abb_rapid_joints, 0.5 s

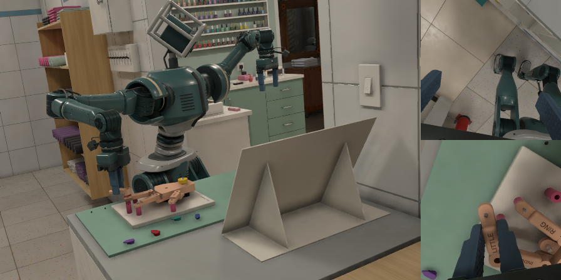R joints 67 113 -75 105 -84 82 -22, 252 -582 102, 0 -1 -100, -26 96 -1, 16. L joints -9 120 36 124 -51 92 -133, 307 281 278, 0 0 -100, 0 -100 0, 110. Torso joints 388. Base. Camera 1290 -1471 529, -59 78 -22, 81 58 -11
T_ROB_R: MoveAbsJ [67.4,112.5,-74.7,104.6,-83.9,82.4,-22.4], vmax, fine, tool0;
T_ROB_R: g_MoveTo 15.8;
T_ROB_L: MoveAbsJ [-9.2,120.4,36.3,124.4,-51.3,91.6,-132.7], vmax, fine, tool0;
T_ROB_L: g_MoveTo 110.0;
Set_torso [388.2];
Set_base [0.0,0.0,0.0];

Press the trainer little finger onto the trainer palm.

T_ROB_R: MoveAbsJ [69.4,115.8,-73.5,125.5,-84.3,83.2,-30.8], vmax, fine, tool0;
T_ROB_R: g_MoveTo 0.4;
T_ROB_L: MoveAbsJ [-9.2,120.5,36.4,124.3,-51.2,91.7,-132.8], vmax, fine, tool0;
Set_torso [387.3];
Set_base [-0.1,-0.1,0.0];
